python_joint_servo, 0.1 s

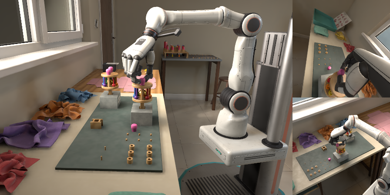R joints 6 -8 101 8 73 -71, 553 56 188, 0 0 -100, 79 61 0, 10, tips 24 43 155, 25 86 157, 9 62 105, -14 57 94, -30 55 84. Torso joints 244. Base. Camera 745 937 410, -23 -93 -30, -97 23 1
arm.servo_j([0.105, -0.137, 1.756, 0.135, 1.270, -1.248])
arm.gripper.move(0.010)
arm.move_thumb(0.024, 0.043, 0.155)
arm.move_index(0.025, 0.086, 0.157)
arm.move_middle(0.009, 0.062, 0.105)
arm.move_ring(-0.014, 0.057, 0.094)
arm.move_little(-0.030, 0.055, 0.084)
torso.move(0.244)
base.move(0.000, 0.000, 0.000)

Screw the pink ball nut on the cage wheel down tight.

arm.servo_j([0.053, -0.199, 1.813, 0.038, 1.141, -0.914])
arm.gripper.move(0.000)
arm.move_thumb(0.024, 0.047, 0.153)
arm.move_index(0.025, 0.082, 0.155)
arm.move_middle(0.009, 0.061, 0.100)
arm.move_ring(-0.014, 0.057, 0.090)
arm.move_little(-0.029, 0.056, 0.081)
